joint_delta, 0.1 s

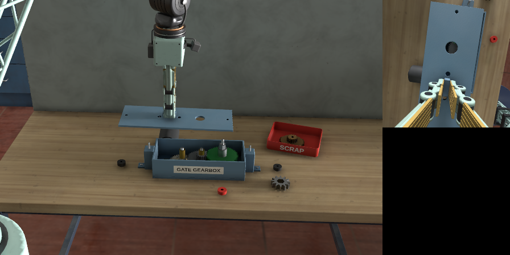R joints 36 30 111 2 40 -128, 588 -404 187, 1 2 -100, -100 0 -1, 13. Torso joints 150. Base. Camera -731 -521 884, 87 3 -50, 4 -100 1

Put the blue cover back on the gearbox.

R539511494483492474495 B500500500
